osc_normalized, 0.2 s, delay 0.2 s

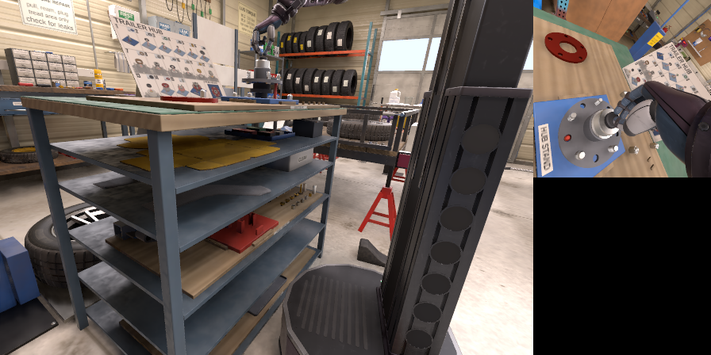R 438 -169 1034, 0 -1 -100, 91 41 0, 2, tips 13 33 103, 20 48 104, 5 47 104, -8 34 53, -18 33 48. Base. Camera 131 707 891, 28 -91 -30, -95 -31 5

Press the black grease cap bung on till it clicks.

[-0.003, 0.001, -0.036, 0.000, 0.000, 0.000, 0.99, 0.000, 0.017, -0.002, 0.000, -0.006, 0.003, 0.000, -0.007, 0.000, 0.000, 0.002, -0.004, 0.000, 0.000, 0.000, 0.000, 0.000, 0.000]
